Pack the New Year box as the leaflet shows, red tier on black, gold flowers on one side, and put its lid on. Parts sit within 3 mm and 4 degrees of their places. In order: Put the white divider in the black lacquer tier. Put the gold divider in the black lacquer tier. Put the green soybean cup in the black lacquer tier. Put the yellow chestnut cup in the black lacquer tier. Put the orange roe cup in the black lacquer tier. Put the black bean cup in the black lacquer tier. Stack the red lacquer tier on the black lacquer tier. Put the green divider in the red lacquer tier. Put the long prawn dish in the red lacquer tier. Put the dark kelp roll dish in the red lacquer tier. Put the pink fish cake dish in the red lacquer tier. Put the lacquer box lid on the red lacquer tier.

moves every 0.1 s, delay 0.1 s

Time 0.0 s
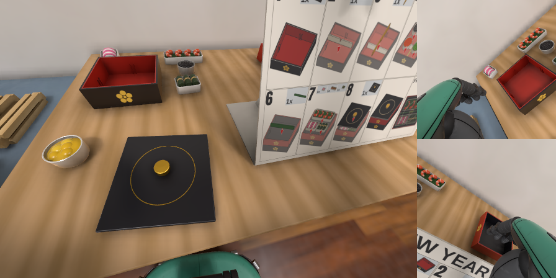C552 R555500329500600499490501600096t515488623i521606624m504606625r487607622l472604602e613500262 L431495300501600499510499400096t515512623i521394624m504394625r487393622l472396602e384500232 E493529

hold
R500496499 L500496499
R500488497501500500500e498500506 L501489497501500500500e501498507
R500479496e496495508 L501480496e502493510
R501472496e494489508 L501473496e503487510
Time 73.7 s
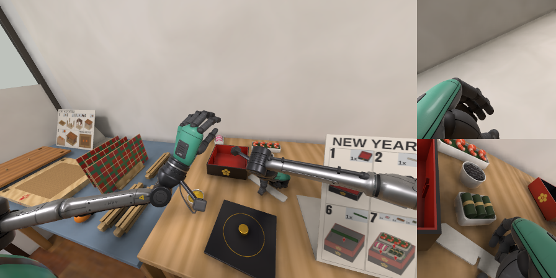C529 R550608341502600500581499559026t516519606i516575608m506543574r490540566l479539560e586542265 L503539342562494578490598515022t515472624i521435626m504435625r488434622l472432609e391556284 E523519

R500503499
R500503499
R500503499
R500503500
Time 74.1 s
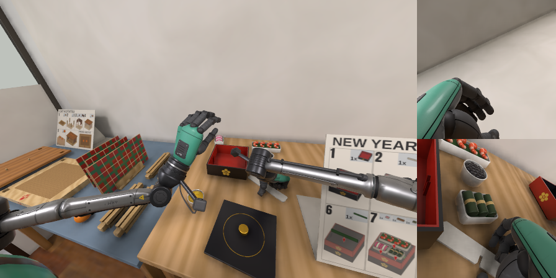C529 R550609341502600500581499559026t516519606i516575608m506543574r490540566l479539560e586543265 L503539342562494578490598515022t515472624i521435626m504435625r488434622l472432609e391556284 E523519

hold
hold
R500500500
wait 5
Ri500500499
hold
hold
R500501500i500500501
Ri500500501
hold
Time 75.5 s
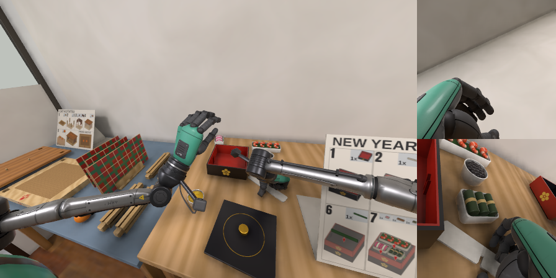C529 R550609342502600500581498559025t516519606i516575607m506543574r490540566l479539560e586543265 L503539342562494578490598515022t515472624i521435626m504435625r488434622l472432609e391556284 E523519

hold
Rt501505500i501495500
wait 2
Ri500495500
hold
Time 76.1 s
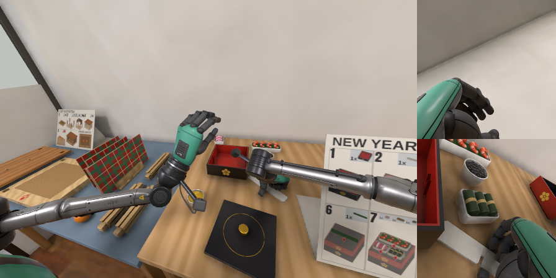C529 R550609342502600500581499559019t517523606i517570607m506543574r490540566l479539560e586543265 L503539342562494578490598515022t515472624i521435626m504435625r488434622l472432609e391556284 E523519

Rt500503500i500496500
Ri500496500
Rt501504500i501496500
Rt500500499i500499500
Rt500503499i500497499m500500497r500500498l500500498
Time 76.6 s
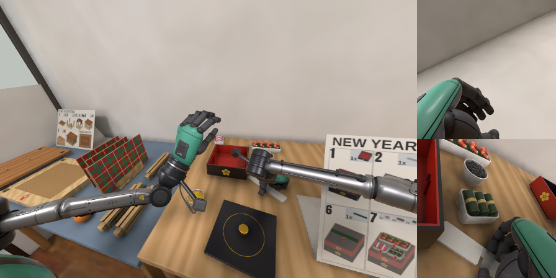C529 R550609342502600500581499559015t517525606i518566608m506543574r490540566l479539560e586543265 L503539342562494578490598515022t515472624i521435626m504435625r488434622l472432609e391556284 E523519

Rr500500497l501500497
Rt501504499i501496499m500500497
Rm500500497r500500497l501501497
Rt500503499m500500497r500500497
Rm500500497l500500498
